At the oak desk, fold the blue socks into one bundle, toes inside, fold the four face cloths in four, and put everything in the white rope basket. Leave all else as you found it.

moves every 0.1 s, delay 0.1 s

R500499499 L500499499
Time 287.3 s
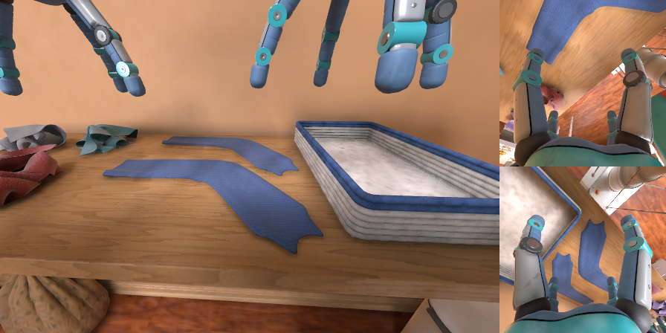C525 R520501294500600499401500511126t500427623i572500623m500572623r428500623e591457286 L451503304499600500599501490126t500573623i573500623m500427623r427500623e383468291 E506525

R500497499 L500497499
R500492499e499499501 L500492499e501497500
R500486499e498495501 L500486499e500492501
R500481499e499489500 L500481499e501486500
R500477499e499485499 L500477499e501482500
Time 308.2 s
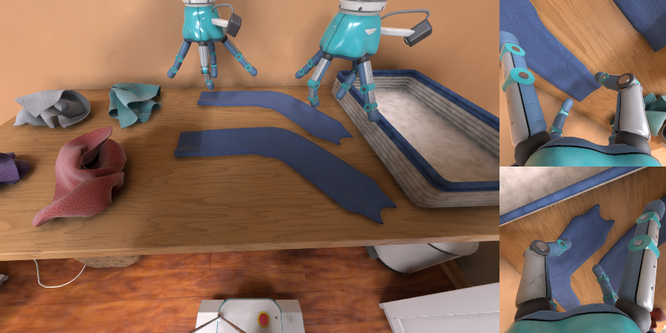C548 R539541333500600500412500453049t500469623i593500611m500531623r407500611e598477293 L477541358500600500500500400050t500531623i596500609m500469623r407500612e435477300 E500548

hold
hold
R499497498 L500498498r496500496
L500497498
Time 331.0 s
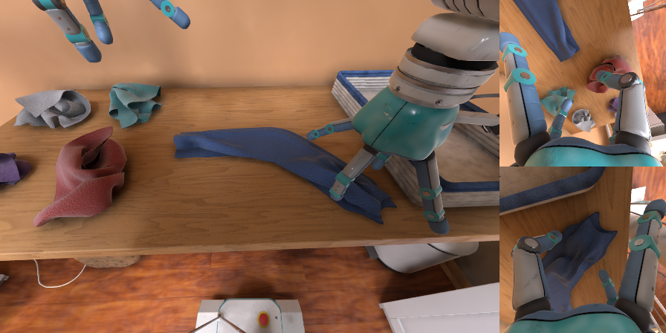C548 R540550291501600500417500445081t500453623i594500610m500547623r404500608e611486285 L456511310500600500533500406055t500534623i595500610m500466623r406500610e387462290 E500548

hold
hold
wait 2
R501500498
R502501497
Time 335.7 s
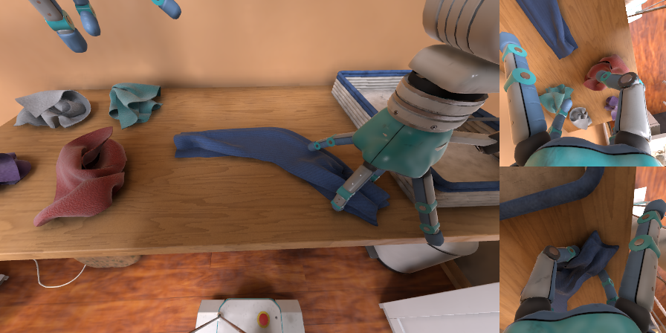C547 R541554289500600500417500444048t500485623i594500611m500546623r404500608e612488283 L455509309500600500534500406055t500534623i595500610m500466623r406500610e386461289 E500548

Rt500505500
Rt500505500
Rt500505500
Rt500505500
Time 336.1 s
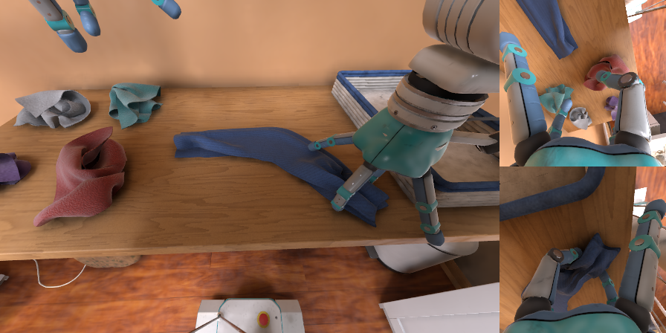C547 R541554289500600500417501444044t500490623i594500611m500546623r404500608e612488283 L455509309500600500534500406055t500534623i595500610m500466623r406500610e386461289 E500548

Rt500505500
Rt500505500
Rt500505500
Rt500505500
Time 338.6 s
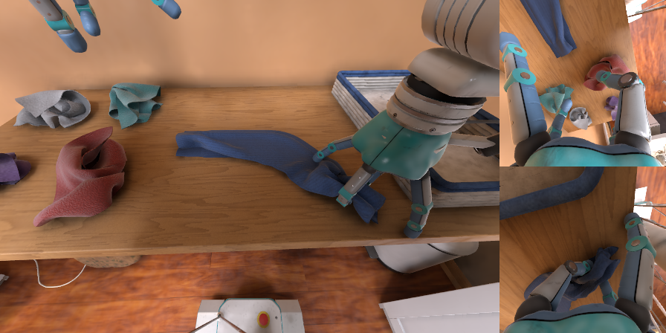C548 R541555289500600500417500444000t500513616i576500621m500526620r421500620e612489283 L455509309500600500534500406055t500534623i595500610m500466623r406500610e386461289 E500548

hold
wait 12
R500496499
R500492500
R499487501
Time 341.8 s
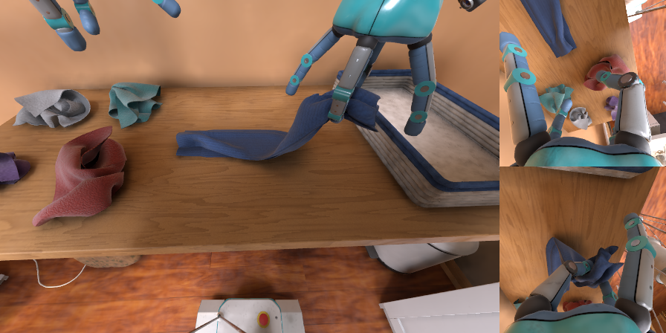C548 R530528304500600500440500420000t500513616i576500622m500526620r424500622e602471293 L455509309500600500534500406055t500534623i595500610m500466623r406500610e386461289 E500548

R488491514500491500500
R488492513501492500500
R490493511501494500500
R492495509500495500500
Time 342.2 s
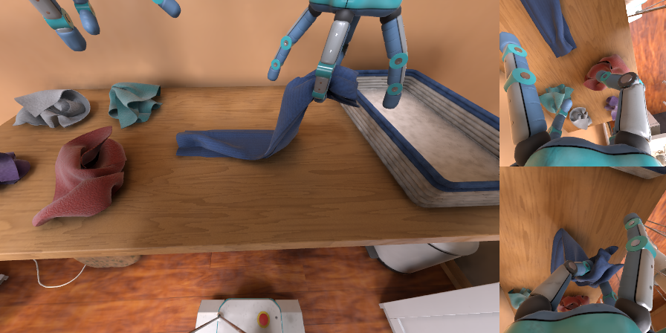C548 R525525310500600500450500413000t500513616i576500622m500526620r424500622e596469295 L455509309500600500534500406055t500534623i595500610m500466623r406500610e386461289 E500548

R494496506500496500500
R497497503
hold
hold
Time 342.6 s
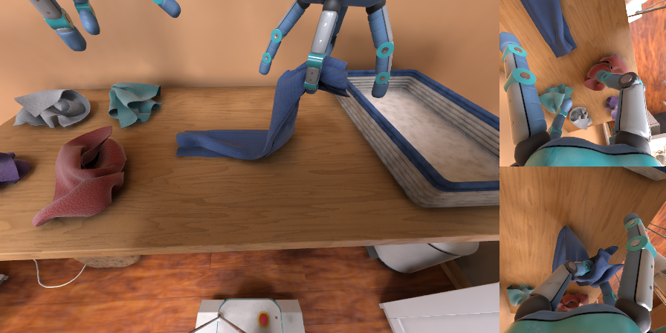C548 R523524313500600500454500411000t500513615i576500622m500526620r424500622e593468297 L455509309500600500534500406055t500534623i595500610m500466623r406500610e386461289 E500548

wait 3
R503501498
R506502497
R508504497
R509505498
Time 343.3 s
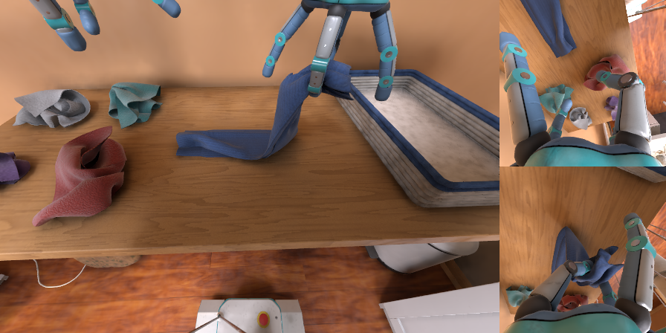C548 R524525312500600500454500411000t500513615i576500622m500526620r424500622e594469296 L455509309500600500534500406055t500534623i595500610m500466623r406500610e386461289 E500548

R508507498
R507508498500499500500
R504508499500498500500
R500507500500496500500
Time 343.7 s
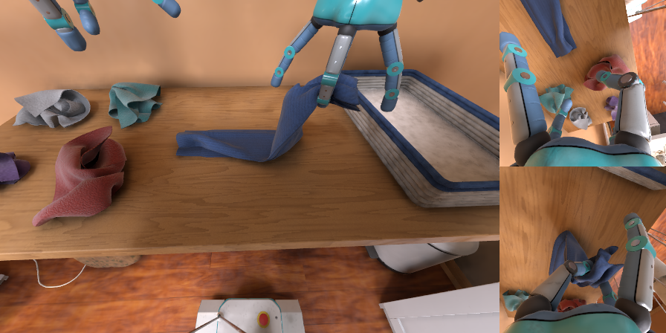C548 R528529312500600500455500411000t500513615i576500622m500526620r424500622e598471295 L455509309500600500534500406055t500534623i595500610m500466623r406500610e386461289 E500548

R496507503500494499500
R493508505500492499500
R491507506500492500500
R490506506501492500500
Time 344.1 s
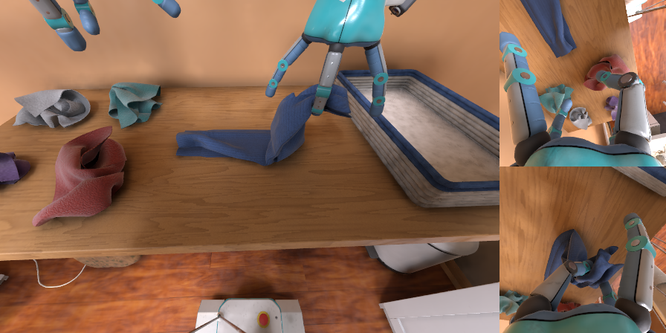C548 R525533314500600500465500406000t500513615i576500622m500526620r424500622e595473296 L455509309500600500534500406055t500534623i595500610m500466623r406500610e386461289 E500548

R490506506501492500500
R490506504500492500500
R490505504500493500500
R489505504500493500500
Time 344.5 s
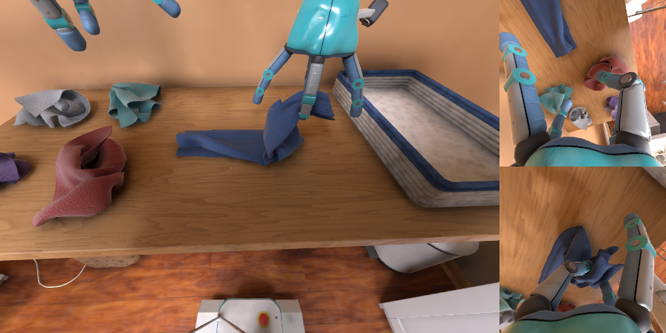C548 R521536316500600500475500403000t500513615i576500622m500526620r424500622e591474297 L455509309500600500534500406055t500534623i595500610m500466623r406500610e386461289 E500548

R489504503500493500500
R489504503501493500500
R490503503501494500500
R491502502500494500500
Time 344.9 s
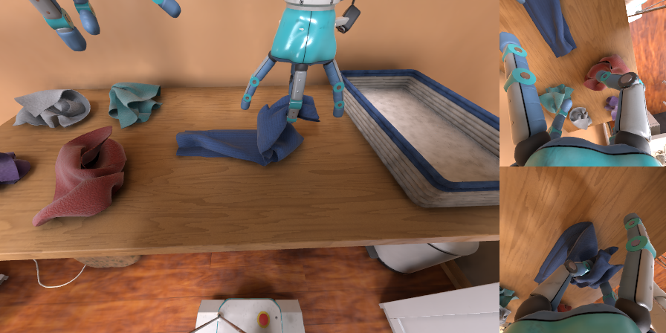C548 R517538318500600500485500401000t500513615i576500622m500526620r424500622e586476298 L455509309500600500534500406055t500534623i595500610m500466623r406500610e386461289 E500548

R492501501500495500500
R494501500500497500500
hold
Rt500518479
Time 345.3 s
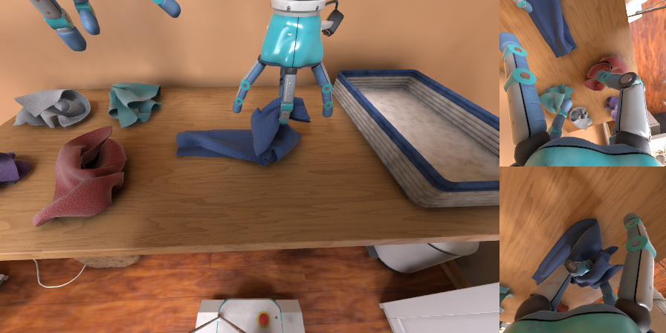C548 R514539319500600500491500400000t500513615i576500622m500526620r424500622e582476298 L455509309500600500534500406055t500534623i595500610m500466623r406500610e386461289 E500548

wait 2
R500498499500502500500
R500498499500505500500
R501498499500509500500
R501498499500511500500
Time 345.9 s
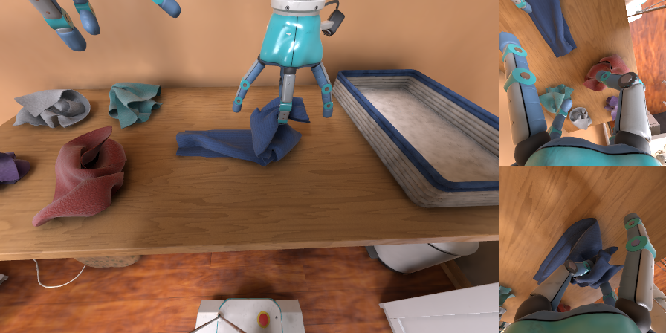C548 R514539319500600500487500401000t500513615i576500622m500526620r424500622e582476298 L455509309500600500534500406055t500534623i595500610m500466623r406500610e386461289 E500548

R501497498501513500500
R500497498501515500500
R500497498500516500500
R501498498500515501500
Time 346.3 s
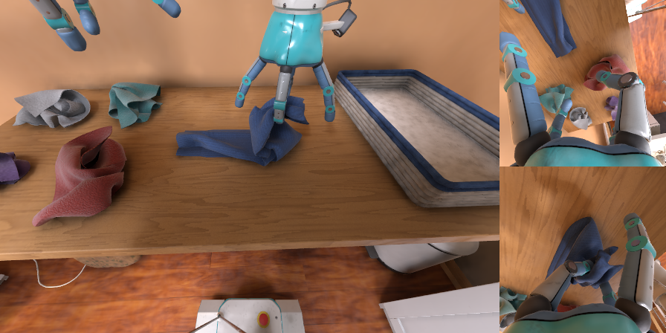C548 R514539319500600500468501405000t500513615i576500622m500526620r424500622e583477298 L455509309500600500534500406055t500534623i595500610m500466623r406500610e386461289 E500548

R501498498500515501500
R500497498500516500500
R500497498500516500500
R500498498500516500500e501498500
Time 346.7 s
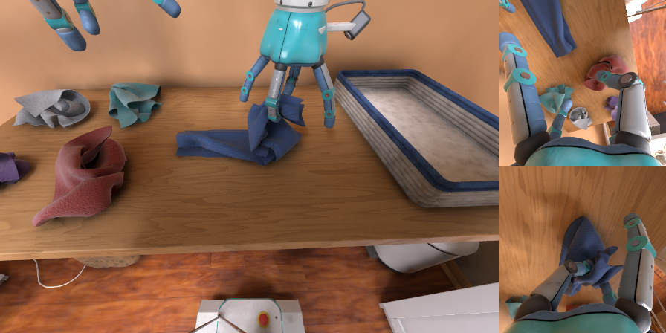C548 R514538318500600500446500416000t500513615i576500622m500526620r424500622e583478298 L455509309500600500534500406055t500534623i595500610m500466623r406500610e386461289 E500548

R501498498500516500500
R500498497500516500500
R500498497500516500500
R500498497500515500500
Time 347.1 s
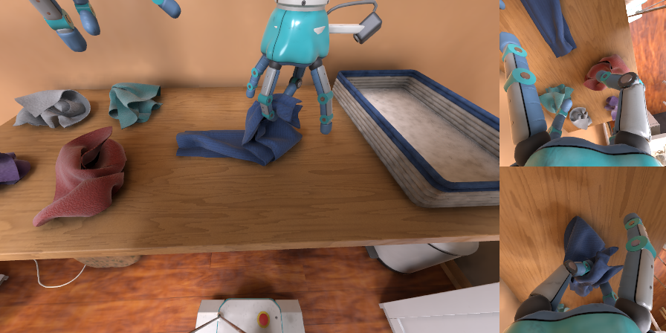C548 R514538318500600500428500431000t500513615i576500622m500526620r424500622e583478298 L455509309500600500534500406055t500534623i595500610m500466623r406500610e386461289 E500548

R499498497500515500500
R499498497500516500500
R499498497500516500500
R499498496500516500500
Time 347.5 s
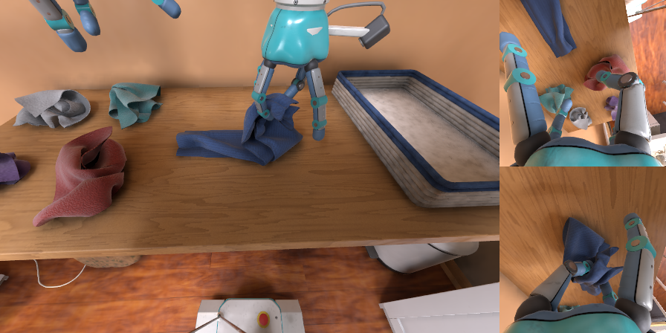C548 R514538317500600500413500450000t500513615i576500622m500526620r424500622e583479298 L455509309500600500534500406055t500534623i595500610m500466623r406500610e386461289 E500548

R499498496500515500500
R499498496500515501500
R498499496500516501500
R498499496500516500500t500518480
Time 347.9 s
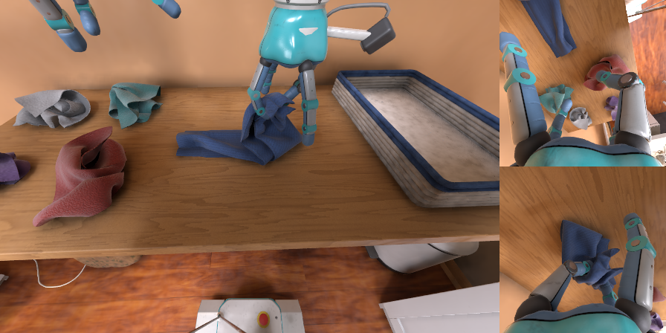C548 R513537316500600500404500471000t500513615i576500622m500526620r424500622e583480297 L455509309500600500534500406055t500534623i595500610m500466623r406500610e386461289 E500548

R498499497500516500500
R499498497500515500500
R500498498500509500500
hold
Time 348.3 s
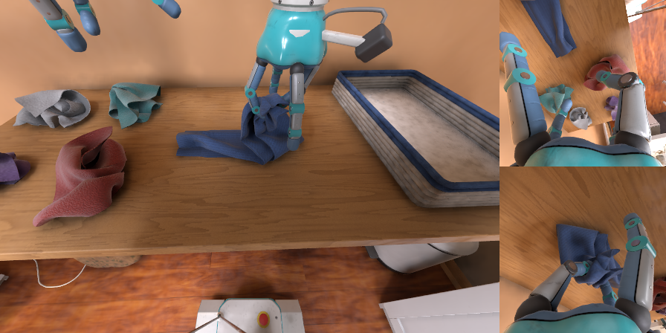C548 R513538314500600500400500495000t500513615i576500622m500527621r424500622e583481297 L455509309500600500534500406055t500534623i595500610m500466623r406500610e386461289 E500548

hold
R499499498500507500500
R498499497500514500500
R498499497501516500500
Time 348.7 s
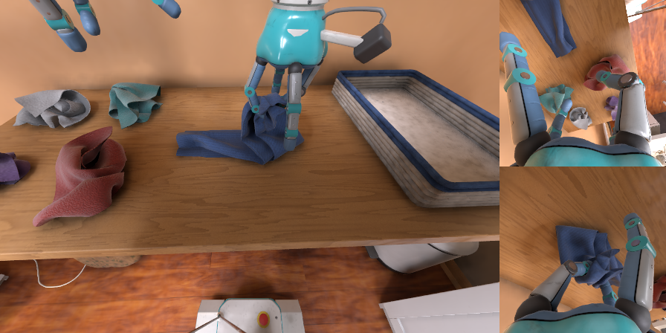C548 R513537314500600500400500502000t500513615i576500622m500526621r424500622e583481297 L455509309500600500534500406055t500534623i595500610m500466623r406500610e386461289 E500548

R498499497501515500500
R497499496500516500500
R497499496500516500500
R497500496500516500500
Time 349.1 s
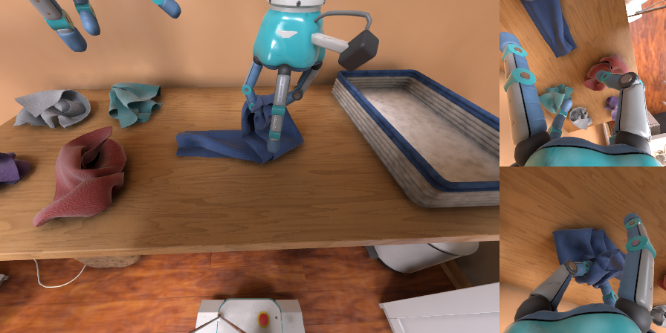C548 R512538313500600500403500525000t500514615i576500622m500527621r424500622e582483297 L455509309500600500534500406055t500534623i595500610m500466623r406500610e386461289 E500548

R497500497500516500500
R496500497500515500500e498501500
R496499497500515500500e497501500
R496499498500516500500e497502500
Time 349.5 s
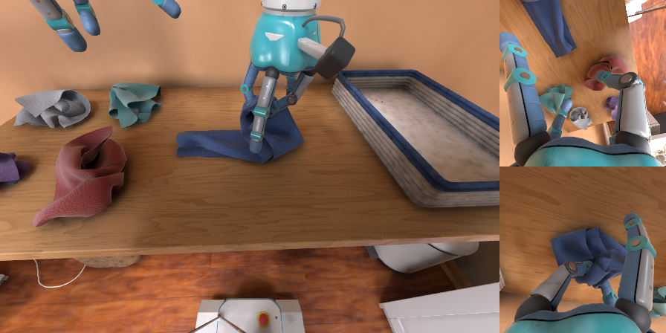C548 R510538312500600500412500547000t500514615i576500622m500527621r424500622e581484297 L455509309500600500534500406055t500534623i595500610m500466623r406500610e386461289 E500548

R497500498500516500500
R497500498500516500500
R496500498500516501500
R496500499500516500500
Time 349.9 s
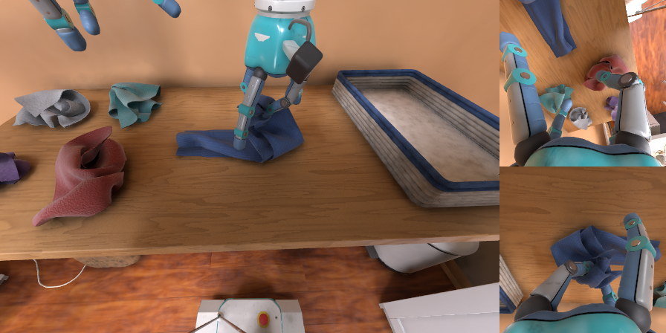C548 R508538311500600500428500569000t500514614i576500622m500527621r424500622e579486297 L455509309500600500534500406055t500534623i595500610m500466623r406500610e386461289 E500548

R497500499500515500500
R496501499500515500500
R496501499500516500500
R496501499500516500500t500517481
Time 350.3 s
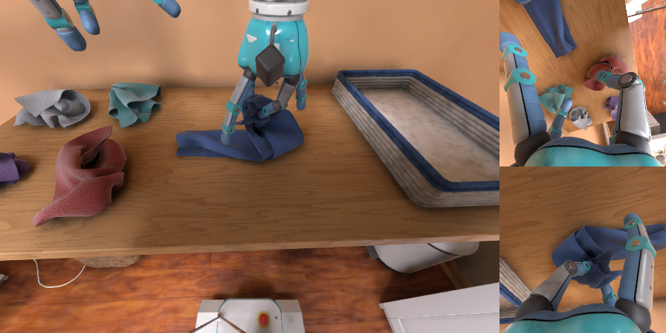C548 R507539311500600500444500583000t500514614i576500622m500527621r424500622e577487296 L455509309500600500534500406055t500534623i595500610m500466623r406500610e386461289 E500548

R496501499500516500500
R496501499501516500500
R496501499501515500500
R496501499500514500500
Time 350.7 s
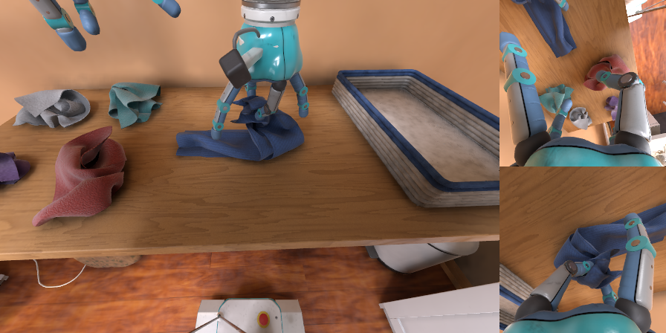C548 R505540311500600500466500594000t500514614i576500622m500527621r424500622e575489296 L455509309500600500534500406055t500534623i595500610m500466623r406500610e386461289 E500548

R497501499500512500500
R498500499500509500500
R498500499500507500500
Rm500460472
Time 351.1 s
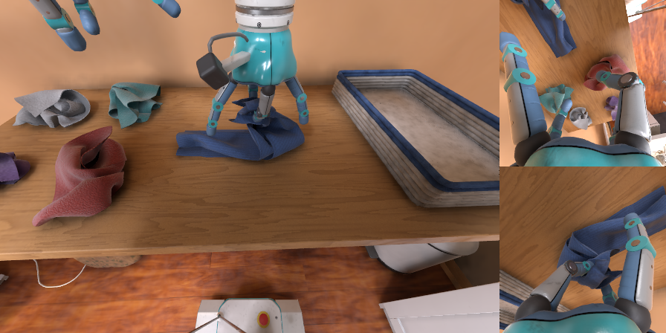C548 R504541311500600500483500599000t500514614i576500622m500527621r424500622e574491295 L455509309500600500534500406055t500534623i595500610m500466623r406500610e386461289 E500548

hold
hold
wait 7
R500500499500501500500
R500503499
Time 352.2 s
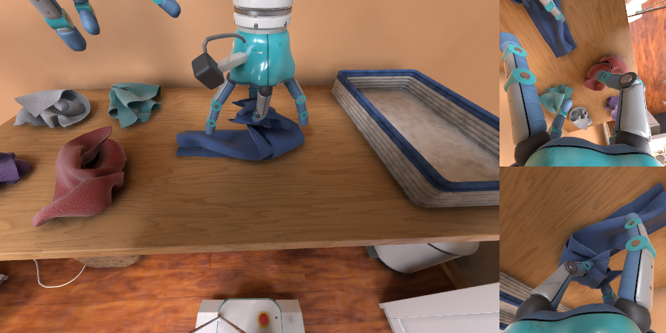C548 R503541311500600500486500599000t500514614i576500622m500526621r424500622e574491295 L455509309500600500534500406055t500534623i595500610m500466623r406500610e386461289 E500548

R500507498500501500500
R501509498500501500500
R502510498500501500500
R502511499500502500500
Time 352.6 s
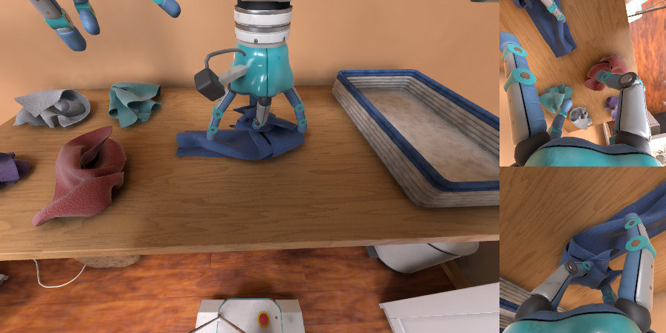C548 R504545311500600500487500599000t500514614i576500622m500526621r424500622e574493295 L455509309500600500534500406055t500534623i595500610m500466623r406500610e386461289 E500548

R501511499
R500510499
R501507499500501500500
R501504499
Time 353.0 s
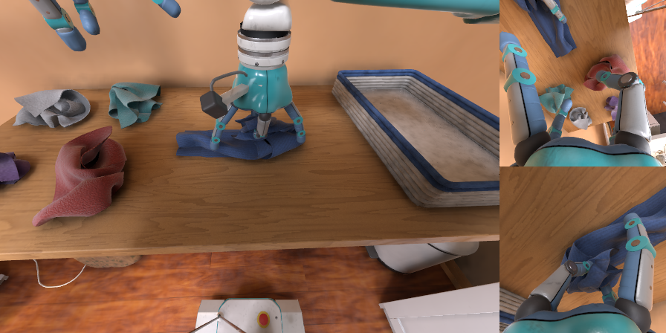C548 R504550311500600500489500599000t500514614i576500622m500526621r424500622e574496294 L455509309500600500534500406055t500534623i595500610m500466623r406500610e386461289 E500548

hold
R500500499
hold
hold
hold
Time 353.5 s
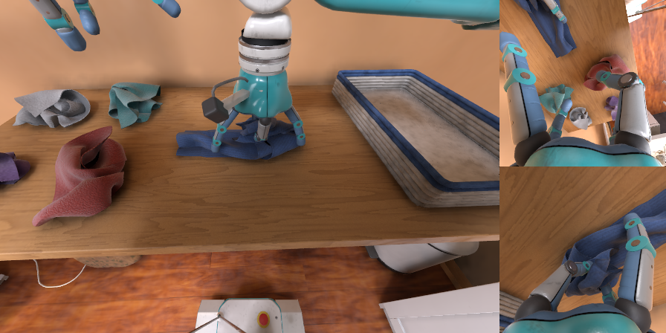C548 R504551311500600500490500599000t500514614i576500622m500526621r424500622e574496293 L455509309500600500534500406055t500534623i595500610m500466623r406500610e386461289 E500548

Rt500516482
Rt500504493i505500498m500468482r495500498
Rt500482505i514500492m500486496r488500494
Rt500457510i516500491m500502501r484500491
Rt500461508i514500491m500507502
Rt500466503i510500492m500511503r492500494
